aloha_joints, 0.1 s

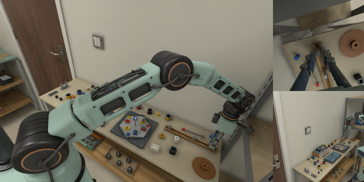R joints 14 62 -11 58 11 62 44, 648 -212 886, -1 0 -100, -93 -37 1, 22. Torso joints 387. Base. Camera 58 -297 1467, 54 63 -56, 78 -62 6
[0.239, 1.076, -0.190, 1.007, 0.187, 1.079, 0.774, 0.16, 0.387, 0.000, 0.000, 0.000]

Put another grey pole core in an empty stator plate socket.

[0.239, 1.077, -0.190, 1.006, 0.187, 1.080, 0.774, 0.00, 0.387, 0.000, 0.000, 0.000]
